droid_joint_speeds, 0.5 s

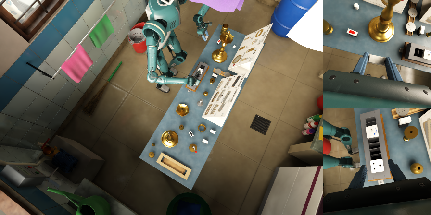R joints 30 56 -41 93 -89 74 -70, 436 -266 886, 1 52 -85, 100 -2 0, 56. L joints 91 40 -122 137 -144 77 110, 366 140 941, 50 -1 -86, -1 -100 0, 44. Torso joints 469. Base. Camera 600 -1022 2437, -19 25 -95, 89 45 -6

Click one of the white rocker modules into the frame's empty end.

[0.00, 0.00, 0.00, 0.00, 0.00, 0.00, 0.00, 0.49, 0.00, 0.00, 0.00, 0.00, 0.00, 0.00, 0.00, 0.65, 0.000, -0.015, -0.114, 0.187]
